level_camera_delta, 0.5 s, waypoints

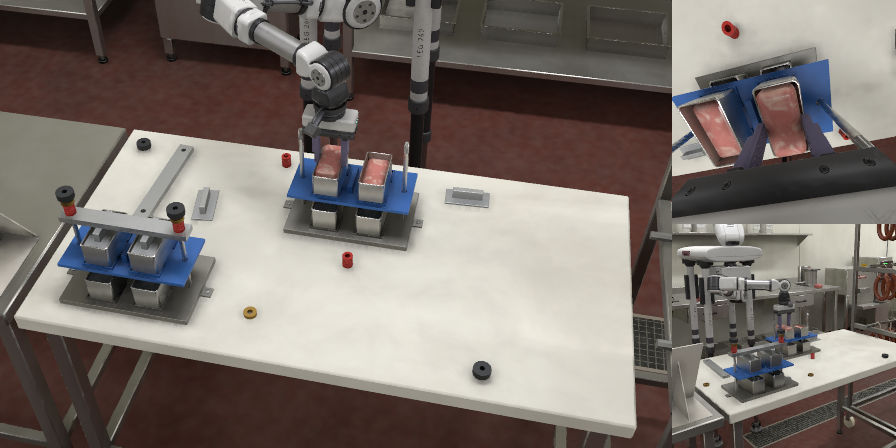R -22 1180 1439, -1 100 0, -98 0 21, 48. Base. Camera 2140, -1 69 72, 100 1 0

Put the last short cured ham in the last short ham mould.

R500500500500500500511 B500500500
